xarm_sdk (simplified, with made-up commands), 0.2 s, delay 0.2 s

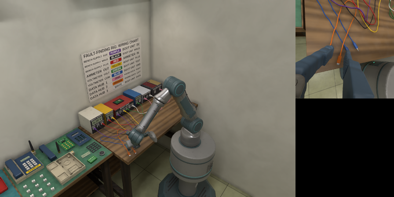R 272 374 54, 45 -34 -82, -41 -90 15, 32. Base. Camera -512 1146 1087, 56 -66 -51, -77 -64 -1
arm.set_servo_cartesian([271.8, 373.8, 53.6, 169.5, -33.1, -18.7])
arm.set_gripper_position(302)
base.move(0.0, 0.0, 0.0)

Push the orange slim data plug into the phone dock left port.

arm.set_servo_cartesian([271.5, 373.9, 47.5, 169.9, -32.7, -18.9])
base.move(-0.1, 0.0, 0.0)
